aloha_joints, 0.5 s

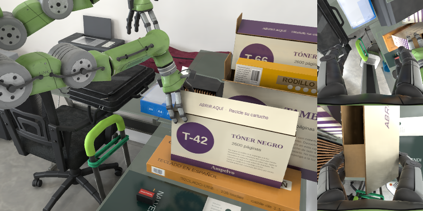R joints -25 35 36 21 131 95 -48, 690 -12 1000, 34 -22 -91, -68 -73 -8, 107, tips 18 -63 148, 18 60 148, -18 61 147, -18 -61 147. L joints 8 33 69 14 124 147 -139, 635 263 1193, 7 -4 -100, 29 -96 6, 126, tips 18 74 147, 18 -74 147, -18 -74 147, -18 74 147. Torso joints 829. Camera 273 -805 1562, 31 79 -52, 93 -37 0
[0.137, 0.574, 1.210, 0.239, 2.161, 2.559, -2.427, 1.00, 0.018, 0.074, 0.147, 0.018, -0.074, 0.147, -0.018, -0.074, 0.147, -0.018, 0.074, 0.147, -0.434, 0.605, 0.632, 0.370, 2.280, 1.654, -0.839, 0.85, 0.018, -0.063, 0.148, 0.018, 0.060, 0.148, -0.018, 0.061, 0.147, -0.018, -0.061, 0.147, 0.829]

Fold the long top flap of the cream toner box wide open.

[0.137, 0.575, 1.207, 0.241, 2.161, 2.556, -2.426, 1.00, 0.018, 0.074, 0.147, 0.018, -0.074, 0.147, -0.018, -0.074, 0.147, -0.018, 0.074, 0.147, -0.438, 0.481, 0.747, 0.420, 2.261, 1.707, -0.881, 0.73, 0.018, -0.048, 0.150, 0.018, 0.035, 0.149, -0.018, 0.035, 0.149, -0.018, -0.038, 0.149, 0.829]
